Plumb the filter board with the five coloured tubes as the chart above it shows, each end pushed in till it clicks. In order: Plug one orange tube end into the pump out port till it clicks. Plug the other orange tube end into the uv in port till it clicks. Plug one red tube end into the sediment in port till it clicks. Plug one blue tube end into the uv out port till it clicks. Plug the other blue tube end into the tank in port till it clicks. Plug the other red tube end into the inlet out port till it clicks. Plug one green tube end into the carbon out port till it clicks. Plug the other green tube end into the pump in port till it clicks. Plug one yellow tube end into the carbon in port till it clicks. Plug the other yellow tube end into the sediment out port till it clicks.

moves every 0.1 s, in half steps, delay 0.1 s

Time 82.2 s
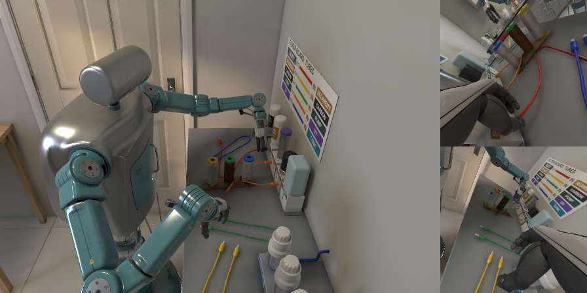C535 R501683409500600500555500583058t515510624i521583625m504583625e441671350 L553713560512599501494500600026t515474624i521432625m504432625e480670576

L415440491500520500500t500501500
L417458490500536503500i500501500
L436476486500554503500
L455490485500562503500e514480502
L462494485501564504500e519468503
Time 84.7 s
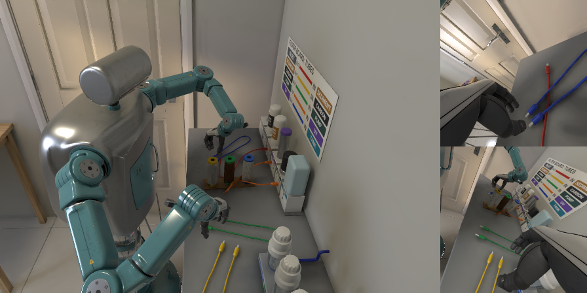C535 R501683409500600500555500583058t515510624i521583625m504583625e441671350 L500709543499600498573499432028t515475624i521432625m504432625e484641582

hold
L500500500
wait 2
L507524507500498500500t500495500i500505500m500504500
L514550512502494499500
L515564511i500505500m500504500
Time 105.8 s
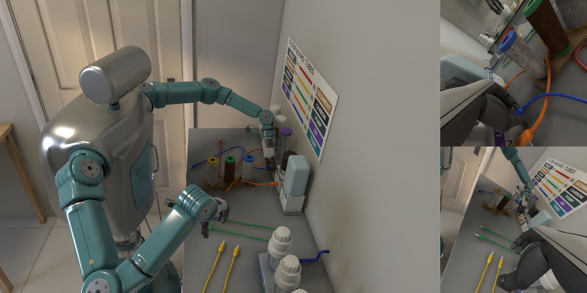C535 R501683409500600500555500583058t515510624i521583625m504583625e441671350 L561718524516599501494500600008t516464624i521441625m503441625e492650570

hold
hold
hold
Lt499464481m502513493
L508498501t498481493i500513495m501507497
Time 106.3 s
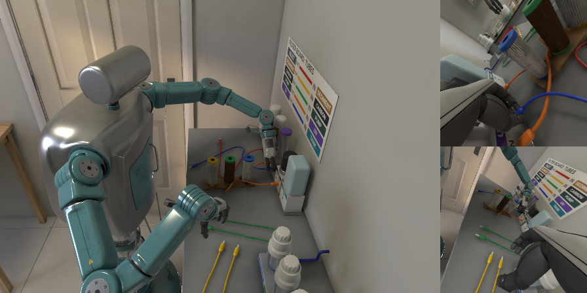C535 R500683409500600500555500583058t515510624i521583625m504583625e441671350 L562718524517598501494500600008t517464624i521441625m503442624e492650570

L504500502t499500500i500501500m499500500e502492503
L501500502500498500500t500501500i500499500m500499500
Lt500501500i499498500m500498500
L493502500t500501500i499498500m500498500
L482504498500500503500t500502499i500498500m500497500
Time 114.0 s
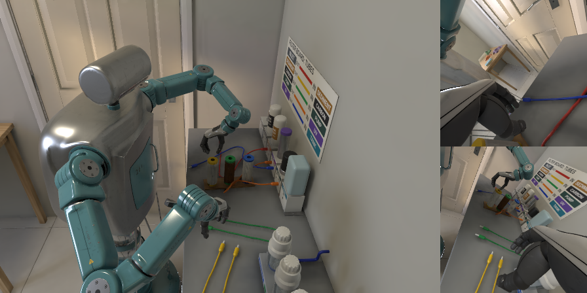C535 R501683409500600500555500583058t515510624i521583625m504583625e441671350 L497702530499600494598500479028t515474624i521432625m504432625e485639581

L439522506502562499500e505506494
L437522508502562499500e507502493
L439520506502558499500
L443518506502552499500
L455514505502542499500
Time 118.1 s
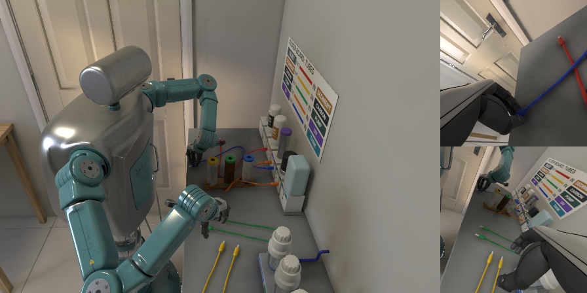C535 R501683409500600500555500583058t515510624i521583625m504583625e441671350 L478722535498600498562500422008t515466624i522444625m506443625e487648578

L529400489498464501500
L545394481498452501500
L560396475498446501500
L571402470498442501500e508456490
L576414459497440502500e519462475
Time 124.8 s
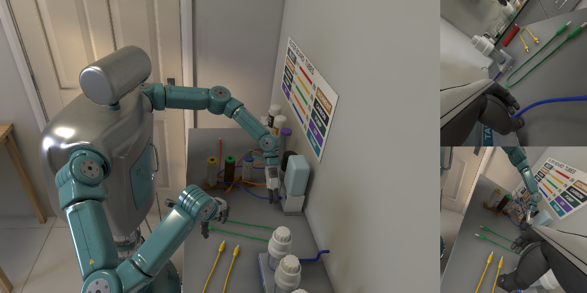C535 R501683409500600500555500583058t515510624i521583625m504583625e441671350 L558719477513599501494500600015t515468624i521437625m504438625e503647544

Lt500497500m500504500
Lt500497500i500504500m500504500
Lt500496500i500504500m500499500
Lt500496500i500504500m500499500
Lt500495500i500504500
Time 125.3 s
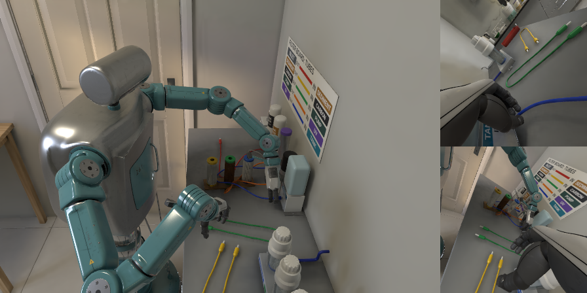C535 R501683409500600500555500583058t515510624i521583625m504583625e441671350 L558719477513599501494500600007t515464625i521444625m504440626e503647544

Lt500495500i500504500
Lt500494500i500505500
Lt500497499i500506499
Lt500498499i500507499
Lt500490497m500503499
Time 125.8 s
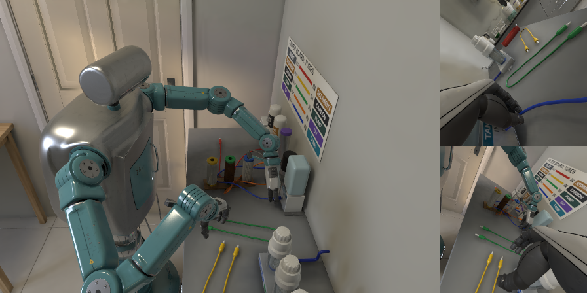C535 R501683409500600500555500583058t515510624i521583625m504583625e441671350 L558719477513599501494500600006t515464626i521447626m504440626e503647544

Lt502477492i499512495m500506497
Lt503466486i498518491m501509496
Lt503465485i497519490m501509496
Lt502474490i498515493m500506498
L507498503
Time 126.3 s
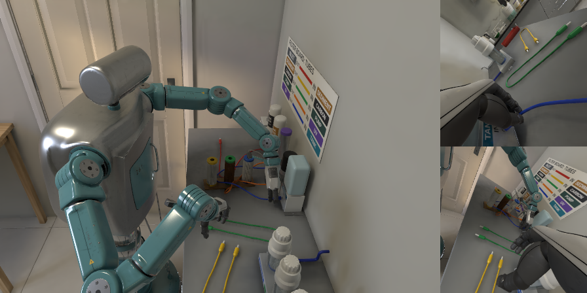C535 R501683409500600500555500583058t515510624i521583625m504583625e441671350 L558719477513599501494500600003t516462626i522446626m505443625e503647544

L512496504t502472488i498518492m500506497
L518494505t503469486i499521490m500508496
L525492507t504466484i499523489
L531490510t504465483m501509496
L537490511
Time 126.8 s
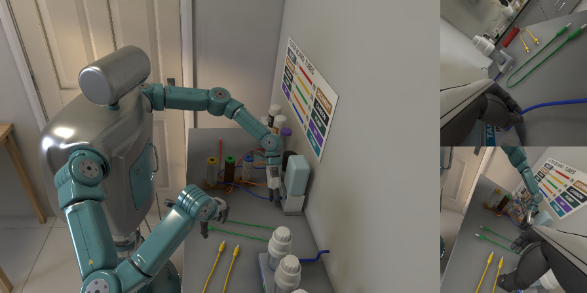C535 R500683409500600500555500583058t515510624i521583625m504583625e441671350 L559718477511599501495500600003t515462625i521446626m504442625e503648543

L536492509
L534494510
hold
hold
L526496509
hold
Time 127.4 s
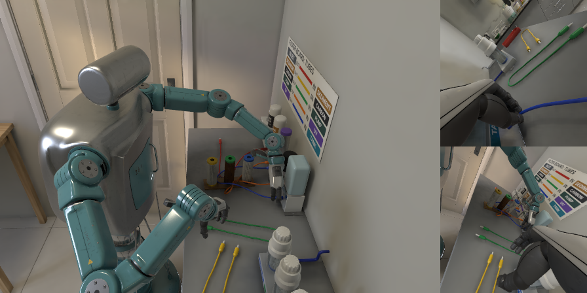C535 R500683409500600500555500583058t515510624i521583625m504583625e441671350 L561718477511599501495500600003t516462625i522446626m505442625e503649540

hold
L508500504t503469486i498520491m500508496
L492504499t501485493i499507496m499501498
L492504499t500505498i500492499m499493500
L497498500t500512499i501487499m499490501
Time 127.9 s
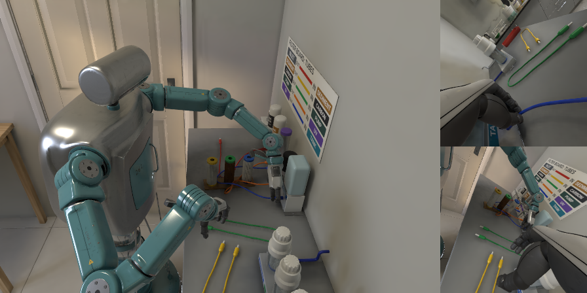C535 R501683409500600500555500583058t515510624i521583625m504583625e442671350 L560718477513599501494500600004t515462625i521445626m505441624e503648543

L503472500t500514500i500486500m499491501
L501444504t500510500i500492500e500462514
L469426505t500503500i500498500m500499500e494438541
L427422500e483422563
L402424493498500501500e478420562
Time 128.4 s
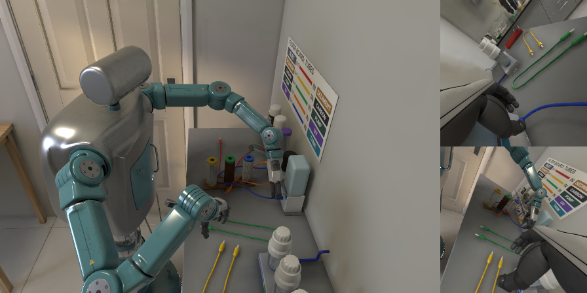C535 R501683409500600500555500583058t515510624i521583625m504583625e442671350 L558709477513599501494500600029t515475624i521432625m504431625e503641547

L398430486498502504500e478430545
L403442470494506509500e482450527
L412452454488508511500e491472511
L423464446481510515500e498496504
L436468447477508516500
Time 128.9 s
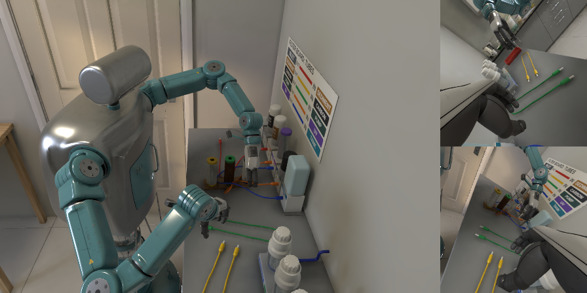C535 R501683409500600500555500583058t515510624i521583625m504583625e441671350 L533692472509599496497504600028t515475624i521432625m504432625e498625558

L452468463476504514500
L467464481478500513500
L484464501481494511500
L498466518481486508500
L510470539483480507500
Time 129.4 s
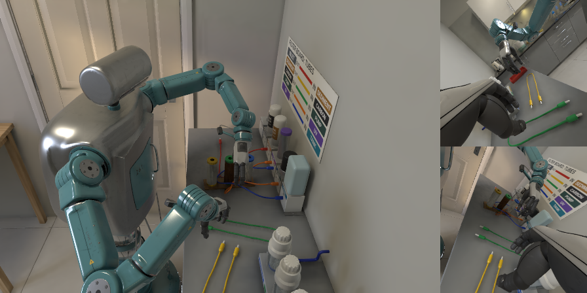C535 R501683409500600500555500583058t515510624i521583625m504583625e441671350 L521682464497597475495524597028t515475624i521432625m504432625e495628565

L518476558486474508500
L527486577489468508500e454500566
L533494592493464507500e447494567
L531502608496460508500e436498572
L529508619499456508500e430500571
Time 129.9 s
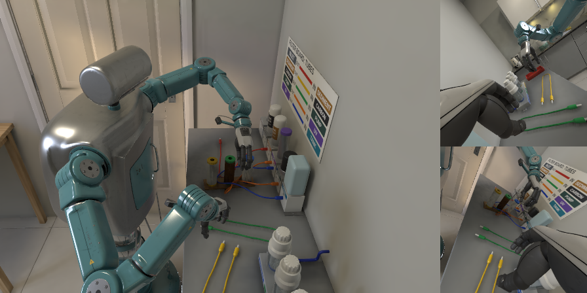C535 R501683409500600500555500583058t515510624i521583625m504583625e441671350 L527678479499594465471533590028t515475624i521432625m504432625e486629578

L524516625502456510500e424504565
L518518627507456510500e421506558
L508522626509456509500e417522553
L501522626510456510500
L493522627510458510500
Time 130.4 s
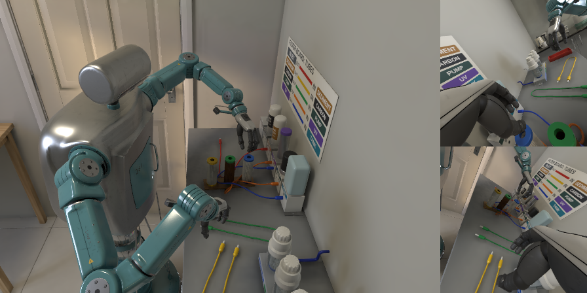C535 R501684409500600500555500583058t515510624i521583625m504583625e441671350 L532682515506595469433527569028t515475624i521432625m504432625e462633598

L486518627511458509500
L478518625512458511500
L472514624512456511500
L466510622515458511500
L459506619517458510500e419546506
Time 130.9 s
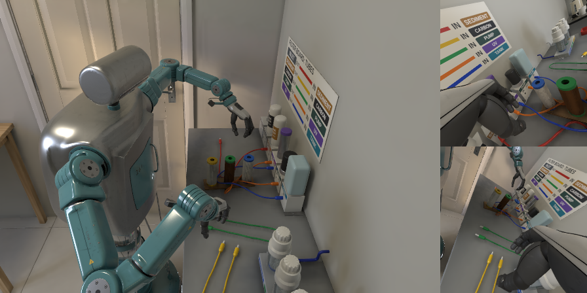C535 R501683409500600500555500583058t515510624i521583625m504583625e441671350 L527687548507598480410514540028t515475624i521432625m504432625e438644605

L452502616517458510500e424544499
L447500615517458510500e428540494
L442496609517460510500e431530492
L441498600517462510500e437524490
L452520578515468507500e449516489
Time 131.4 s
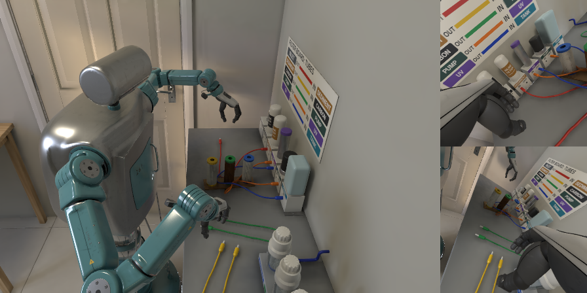C535 R501683409500600500555500583058t515510624i521583625m504583625e441671350 L516687576503600495400504509028t515475624i521432625m504432625e422652604

L465548554511478505500e459512490
L481578528507490503500e474512491
L495594511e487510495
L500582500e496504498
L499560498e499504498
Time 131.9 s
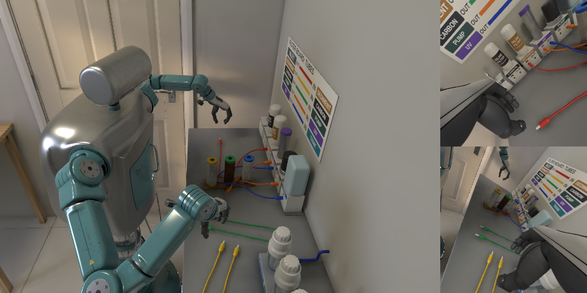C535 R501683409500600500555500583058t515510624i521583625m504583625e442671350 L508701589500600503400500491028t515475624i521432625m504432625e413656602

L499532498e502504499
L500512500500500500500
hold
L500500500
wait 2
L500524490500502500500
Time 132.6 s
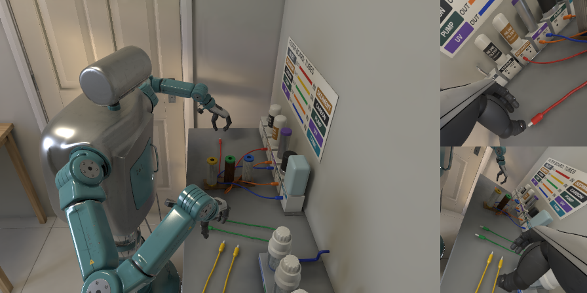C535 R501683409500600500555500583058t515510624i521583625m504583625e442671350 L507709589500600503400500492028t515475624i521432625m504432625e413657602

L501550480500506500500
L501564480498506501500
L500562486500506500500e519488506
L500552493e520482508
L500536497e517482507
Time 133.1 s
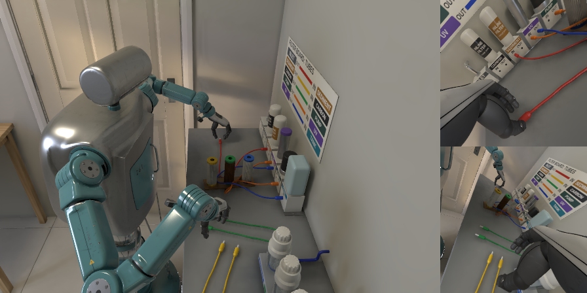C535 R501683409500600500555500583058t515510624i521583625m504583625e442671350 L508722585500600503400500496028t515475624i521432625m504432625e417654603

L500520500e512490504
Le504492502
hold
Lt500497500i500502500m500502500
Lt500495500i500504500m500505500
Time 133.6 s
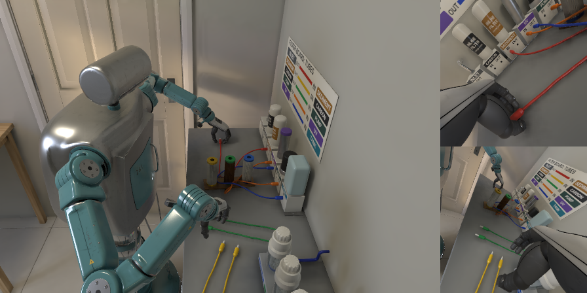C535 R501683409500600500555500583058t515510624i521583625m504583625e441671350 L507726585500600503400500496028t515475624i521432625m504432625e418653603

Li500504500
Lt500496500i500504500m500505500
Lt500497500i500504500m500505500
Lt500497500i500504500m500505500
Lt500497500i500505500m500505500
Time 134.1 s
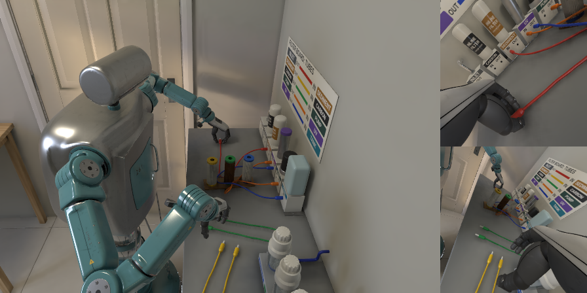C535 R501683409500600500555500583058t515510624i521583625m504583625e441671350 L507726585500600503400500496016t515469624i521437625m504439625e418653603

Lt500501500i500505500m500501500
Li500505500m500499500
Lt501485496i500508497m500505498
Lt503469488i499516492m501511495
Lt505460480i498523488m501514493
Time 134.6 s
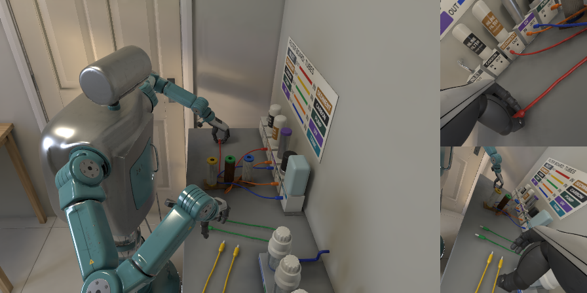C535 R501683409500600500555500583058t515510624i521583625m504583625e441671350 L507726585500600503400500496011t515468624i521443626m504441625e418653603

Lt505462480
Li498524488m500515493
hold
hold
hold
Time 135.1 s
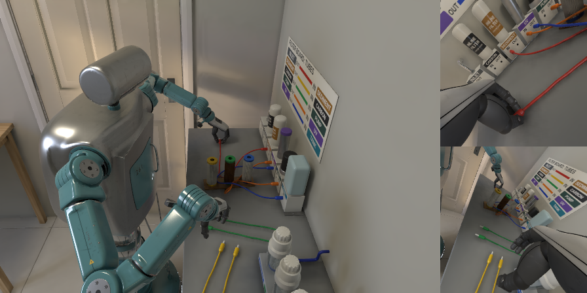C535 R501683409500600500555500583058t515510624i521583625m504583625e441671350 L507726585500600503400500496008t515465624i521442625m503442625e418653603

L500480500
L501458502498502501500e495476503
L505432507500512503500e493468505
L508420514501524504500e495472503
L515432531502540506500e508478504
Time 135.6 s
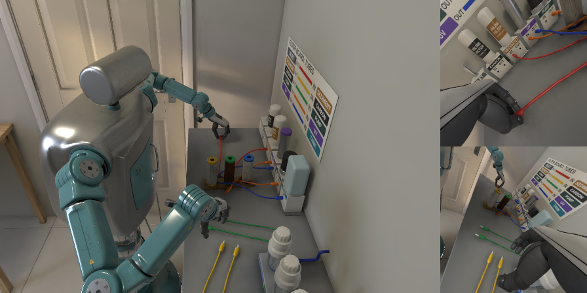C535 R501683409500600500555500583058t515510624i521583625m504583625e441671350 L508718585499600502400499499008t515465624i520442625m502442625e417649604

L523456547501556509500e532484507
L534482549504564509500
L543498541504564509500
L548506530506564508500
L549508522507562507500
